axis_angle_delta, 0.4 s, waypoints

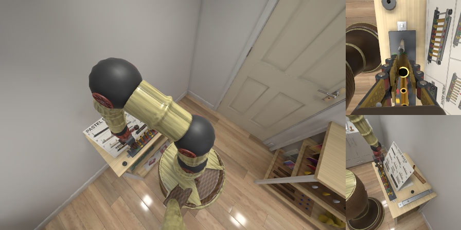R 402 131 891, 0 1 -100, 100 1 0, 19. Base. Camera 21 143 1755, 34 -38 -86, -75 -67 0

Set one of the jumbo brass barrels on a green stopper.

position: -0.1 0.0 -0.3; gripper: 3.6
base: 0.0 0.0 0.0
